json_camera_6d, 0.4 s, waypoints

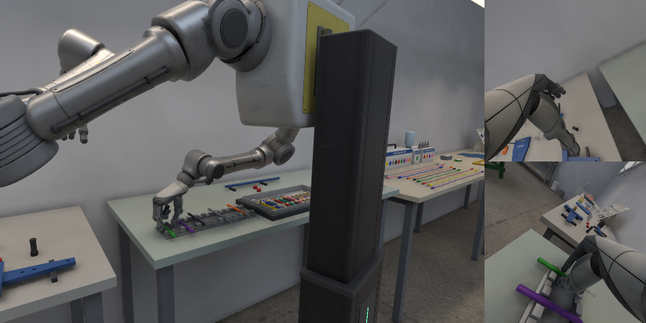R -240 209 950, -7 99 14, -81 2 -59, 4, tips 16 36 134, 17 65 136, 7 47 80, -11 43 71. L -440 -66 788, -1 98 18, 77 13 -63, 104, tips 9 10 133, 25 -112 135, 6 -113 135, -11 -113 131. Base. Camera 1261, 2 -98 -18
{"right": {"position": [-0.240, 0.209, 0.950], "rotation": [0.584, 0.156, -0.796, -0.808, 0.022, -0.589], "gripper": 0.004, "thumb": [0.016, 0.036, 0.134], "index": [0.017, 0.065, 0.136], "middle": [0.007, 0.047, 0.080], "ring": [-0.011, 0.043, 0.071]}, "left": {"position": [-0.440, -0.066, 0.788], "rotation": [0.643, -0.132, 0.754, 0.766, 0.128, -0.630], "gripper": 0.104, "thumb": [0.009, 0.010, 0.133], "index": [0.025, -0.112, 0.135], "middle": [0.006, -0.113, 0.135], "ring": [-0.011, -0.113, 0.131]}, "base": [0.000, 0.000, 0.000]}

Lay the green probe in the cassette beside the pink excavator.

{"right": {"position": [-0.240, 0.210, 0.950], "rotation": [0.584, 0.157, -0.796, -0.808, 0.021, -0.589], "gripper": 0.000, "thumb": [0.017, 0.041, 0.134], "index": [0.017, 0.059, 0.136], "middle": [0.007, 0.047, 0.080], "ring": [-0.011, 0.044, 0.071]}, "left": {"position": [-0.440, -0.066, 0.788], "rotation": [0.643, -0.132, 0.754, 0.766, 0.129, -0.630], "gripper": 0.104, "thumb": [0.009, 0.010, 0.133], "index": [0.025, -0.112, 0.135], "middle": [0.006, -0.113, 0.135], "ring": [-0.011, -0.113, 0.131]}, "base": [0.000, 0.000, 0.000]}
